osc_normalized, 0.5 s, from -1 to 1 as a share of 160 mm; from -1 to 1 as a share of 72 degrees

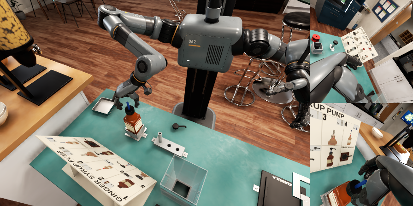R 512 -262 989, 0 -1 -100, 35 -93 1, 52, tips 17 12 124, 27 81 124, 6 81 124, -13 40 66. L 480 275 1128, 74 -62 -26, -54 -78 32, 96, tips 17 13 122, 29 -106 124, 6 -107 125, -18 -107 121. Base. Camera 886 31 1523, -60 -26 -76, -33 94 -6

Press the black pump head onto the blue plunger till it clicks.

[-0.028, 0.050, 0.405, 0.000, 0.004, 0.472, -0.08, 0.000, 0.000, 0.000, 0.000, 0.000, 0.000, 0.000, 0.000, 0.000, 0.000, 0.000, 0.000, 0.000, 0.000, 0.000, 0.000, 0.000, 0.000, -1.00, 0.000, 0.000, 0.000, 0.000, 0.000, 0.000, 0.000, 0.000, 0.000, 0.000, 0.000, 0.000, 0.000, 0.000, 0.000]
